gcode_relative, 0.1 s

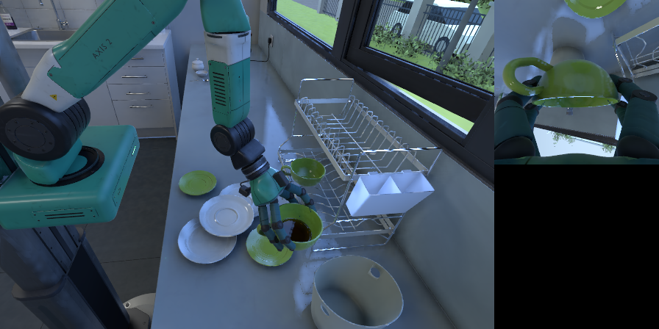R 542 -122 183, 53 -47 -71, 65 76 -1, 94, tips 19 -56 148, 18 53 147, -18 58 147, -18 -60 147. Camera 364 -480 648, 13 78 -61, 99 -14 4

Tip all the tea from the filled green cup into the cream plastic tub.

G91 G1 X7.5 Y-18.7 Z10.1 A-1.0 B1.8 C-1.1 S78.6
